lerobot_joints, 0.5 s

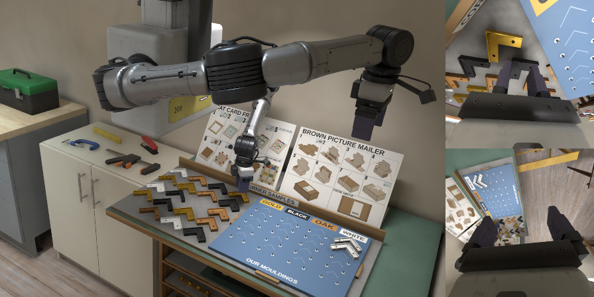R joints 108 14 -93 73 -73 96 -121, 584 -35 589, 0 0 -100, 0 -100 0, 94. L joints -2 71 -73 130 16 -61 122, 116 318 92, 0 0 -100, 71 -70 0, 32. Torso joints 623. Base. Camera 732 -906 902, -46 78 -43, 84 53 7
{"right_j1.pos": 108.4, "right_j2.pos": 14.3, "right_j3.pos": -93.2, "right_j4.pos": 73.0, "right_j5.pos": -73.4, "right_j6.pos": 96.4, "right_j7.pos": -120.9, "right_grip.pos": 100, "left_j1.pos": -1.6, "left_j2.pos": 70.8, "left_j3.pos": -73.4, "left_j4.pos": 130.1, "left_j5.pos": 16.3, "left_j6.pos": -61.0, "left_j7.pos": 121.6, "left_grip.pos": 34, "t1.pos": 623.2, "forward.pos": 0.0, "left.pos": 0.0, "turn_left.pos": 0.0}

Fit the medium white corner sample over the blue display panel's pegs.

{"right_j1.pos": 108.4, "right_j2.pos": 14.3, "right_j3.pos": -93.2, "right_j4.pos": 73.0, "right_j5.pos": -73.4, "right_j6.pos": 96.5, "right_j7.pos": -120.9, "right_grip.pos": 100, "left_j1.pos": -19.6, "left_j2.pos": 73.9, "left_j3.pos": -77.8, "left_j4.pos": 130.2, "left_j5.pos": -9.3, "left_j6.pos": -55.9, "left_j7.pos": 137.0, "left_grip.pos": 34, "t1.pos": 623.1, "forward.pos": 0.0, "left.pos": 0.0, "turn_left.pos": 0.0}
